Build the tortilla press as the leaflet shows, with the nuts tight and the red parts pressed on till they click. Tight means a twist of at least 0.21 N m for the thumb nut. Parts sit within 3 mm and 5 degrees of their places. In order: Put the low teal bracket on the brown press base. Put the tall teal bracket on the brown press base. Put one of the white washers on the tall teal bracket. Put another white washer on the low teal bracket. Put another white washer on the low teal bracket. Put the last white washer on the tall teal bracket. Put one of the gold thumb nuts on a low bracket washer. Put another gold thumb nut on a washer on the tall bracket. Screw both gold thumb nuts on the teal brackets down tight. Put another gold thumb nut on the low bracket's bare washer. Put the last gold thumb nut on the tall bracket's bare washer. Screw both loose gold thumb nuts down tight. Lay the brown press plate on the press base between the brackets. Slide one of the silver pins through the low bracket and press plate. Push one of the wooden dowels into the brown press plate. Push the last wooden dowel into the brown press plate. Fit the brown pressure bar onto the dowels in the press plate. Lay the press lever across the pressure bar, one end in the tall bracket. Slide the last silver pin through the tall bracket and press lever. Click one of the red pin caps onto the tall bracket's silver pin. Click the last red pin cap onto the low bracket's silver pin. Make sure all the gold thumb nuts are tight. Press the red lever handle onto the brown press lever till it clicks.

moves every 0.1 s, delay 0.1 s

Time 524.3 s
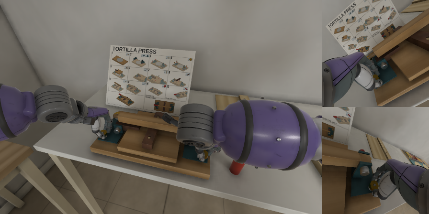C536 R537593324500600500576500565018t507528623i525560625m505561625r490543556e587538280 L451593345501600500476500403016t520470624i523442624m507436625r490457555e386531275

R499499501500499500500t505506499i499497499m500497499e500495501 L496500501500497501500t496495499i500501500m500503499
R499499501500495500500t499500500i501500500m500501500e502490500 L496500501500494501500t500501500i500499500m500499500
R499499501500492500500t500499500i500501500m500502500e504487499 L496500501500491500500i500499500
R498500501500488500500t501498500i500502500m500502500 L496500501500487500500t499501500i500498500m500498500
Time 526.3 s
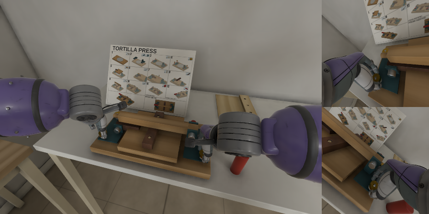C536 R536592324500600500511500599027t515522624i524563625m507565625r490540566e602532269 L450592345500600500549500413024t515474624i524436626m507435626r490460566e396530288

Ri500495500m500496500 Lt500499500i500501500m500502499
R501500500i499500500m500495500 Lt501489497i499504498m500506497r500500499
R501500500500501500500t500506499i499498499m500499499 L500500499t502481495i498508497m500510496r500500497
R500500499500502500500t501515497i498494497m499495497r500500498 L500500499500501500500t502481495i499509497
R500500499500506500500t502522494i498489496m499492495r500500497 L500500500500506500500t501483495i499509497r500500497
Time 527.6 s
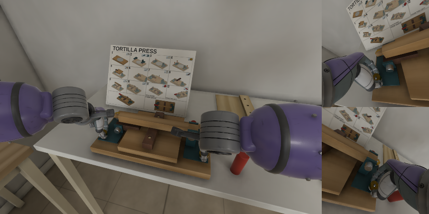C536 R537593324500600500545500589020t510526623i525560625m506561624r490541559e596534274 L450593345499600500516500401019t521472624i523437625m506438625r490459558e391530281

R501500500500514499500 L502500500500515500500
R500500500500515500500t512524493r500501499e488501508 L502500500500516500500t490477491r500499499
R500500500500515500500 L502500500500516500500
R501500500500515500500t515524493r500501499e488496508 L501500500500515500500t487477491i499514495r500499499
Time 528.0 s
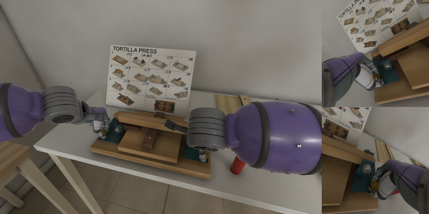C536 R537593324500600500563500578019t507526623i524559625m506561625r490542557e591535278 L450593345500600500495500400019t523471624i523437625m505438625r490458556e388530277

R500500499500514500500t517524493r500501499e488492508 L501500500500514499500
R500500499500510500500 L500500500500510500500t485478491i499511496m501511495
R500499500t519524492m500489495 Li499505498m500513494
L496499501
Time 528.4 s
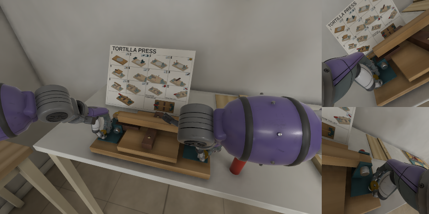C536 R537593324500600500576500565018t506527623i524559625m505561625r490543556e587533280 L451593345500600500476500403015t520470623i523443624m506437625r490457556e387530275

Rt520524492i497487495
Rt515518495i497490496m500492496 L496499501500499500500t494485495i500504499m500510496
R499500501500498500500t505506499i499496499m500497499 L496500501500497500500t496495499i500502500m500504499
R499500501500495500500t500499500i500501500m500501500 L496500501500494500500t500501500i500499500m500499500
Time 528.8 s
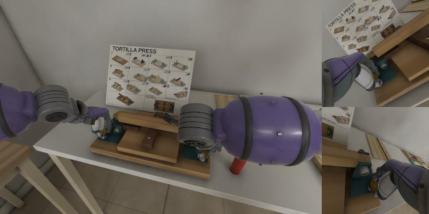C536 R537593323500600500576500565019t507527623i524560625m506561624r490543556e587533280 L451593345500600500476500403015t521469623i524442624m506436625r490457556e386530275

R499500501500492500500t500499500m500501500 L496500501500491500500t499501500
R499500501500488500500t501499500i500502500m500502500e509494495 L496500501500487500500t499501500i500498500m500498500
R499500500499477500500t501498500i500503500m500502500 L497500500500475501500t498502500i500498500m500498500
R499500500499465500500t503495500i500508500m500507500r500499502 L497500500499463501500t497505500i500493500m500495500r500501502e516498524
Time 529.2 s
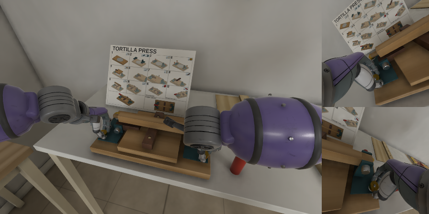C536 R537593324500600500564500577023t506524623i525561625m506563625r490543556e590532279 L450592345501600500492500400021t522472624i524439625m506434626r490457556e387530276

R500500500500459500500t506495500i500509500m500508500r500499505 L498500500500458500500t495508500i500490500m500494499r500501505
R500500500500461500500t506498501i499507500r500499505e526493478 L498500500500461500500t495505500i499489500r500503506
R499499500500476501500t505501501r500499505 L500500500500476501500i500494501m500498500r500502506
Rt503502501r500499505 Li500499500r500501505
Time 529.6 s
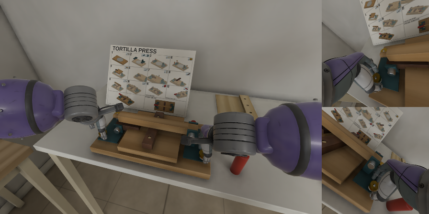C536 R537593324501600500514500599036t512520624i524571625m506571625r490542560e600529271 L450592345501600500547500412036t517479624i524428625m506428625r490459561e394530286

R500500500i500501500r500499504 Li500501500r500500504
Rt502501500r500499503 Li500501500
Rt501503500i500498500m500498500r500499502 Lt499498501i500501501m500503500
R500500500t501505500i500496500m500496500 L499500500t499496501i500504501m500505500
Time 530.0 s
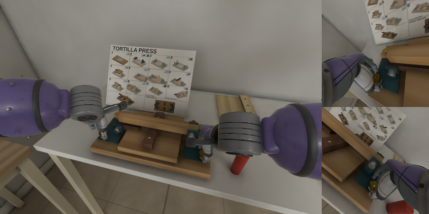C536 R536593324500600500511500599034t515522624i524571625m506571625r490540566e602529269 L450592345500600500550500413035t515478624i524428625m506428625r490460566e396530288

Li500505500m500505500
Rt500499500i500496500m500496500 Lt500494500i500506500m500505500
Ri500496501m500496501 Lt500494500i500506500m500505500
Rm500496501 Lt500497500i500506500m500505500
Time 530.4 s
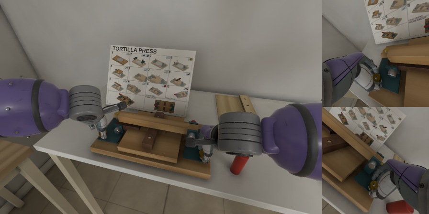C536 R536593324500600500511500599029t515523624i524567625m506566625r490540566e602529269 L449592345500600500550500413026t515474625i524434626m506434626r490460566e396530288

Ri500495500m500496500 Lt500499500i500506500m500501500
Ri500493500m500494500 L500501500t501493498i500503499m500503499
R500500500500501500500i500493500m500494500 L500501500500501500500t502482495i499507498m500507497r500500498
Rt501505499i499497499m500498499 Lt503473491i498511496m500512495r500500497
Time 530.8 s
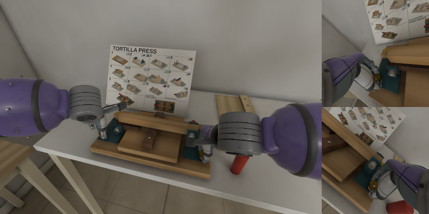C536 R536593324500600500511500599025t514522624i524562626m506562626r490540566e602529269 L449592345500600500550500413023t515474625i524437626m506435626r490460566e396530288

R500500499500501500500t502515497i498494497m500495496r500500498 L500500500500501500500t503472490i498512495m499513494
R500500499500505500500t502524493i498490495m500490494r500500497 L500500500500505500500t502472490i498513495r500500497
R500500499500510499500t502522494i498489496 L500500500500511500500r500500497
R500500500500514499500t502517496i498491497m499492497r500500497 L500500500500514500500m500513495
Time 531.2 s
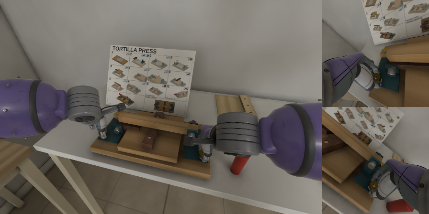C536 R536593324500600500517500599021t514525624i524561625m507561625r490540564e602529270 L449593345500600500544500410020t516472624i524438625m505436625r490460562e395530287

R500499500500515500500r500500497 L500500500500514499500r500499497
R500499500500515500500t505518495i498490496m499491496e490498509 L500500500500514499500
R501500500500514500500t506521494i498488496m500490495r500501497 L501500500500515500500
R501499500500514500500t508523494i498487496m500489495 L501500500500515500500t496473491m500510496r500499498
